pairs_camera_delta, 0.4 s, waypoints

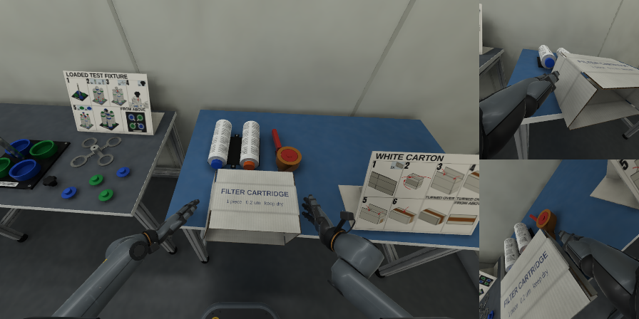R 168 168 657, -87 -13 47, 49 -14 86, 28, tips 58 103 74, 33 143 96, 6 153 101, -22 144 97. L -151 244 699, 73 44 51, -4 78 -62, 28, tips 58 -103 74, 33 -143 96, 6 -153 101, -22 -144 97. Base. Head 0 50. Camera 1522, 0 -64 -77

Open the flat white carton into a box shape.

R: position x=+2 y=-12 z=-2 rotation rx=-5.1 ry=-0.1 rz=-0.1 thumb thumb_x=+1 thumb_y=+0 thumb_z=+0 index index_x=+0 index_y=+0 index_z=+0 ring ring_x=+0 ring_y=+0 ring_z=+1 | L: position x=-42 y=+12 z=+14 rotation rx=+9.7 ry=-3.5 rz=+27.0 grip=-1 thumb thumb_x=+0 thumb_y=+0 thumb_z=+0 index index_x=+0 index_y=+1 index_z=+1 middle middle_x=+0 middle_y=+1 middle_z=+1 ring ring_x=+0 ring_y=+0 ring_z=-1 | base forward=+0 left=+0 turn_left=+0.0
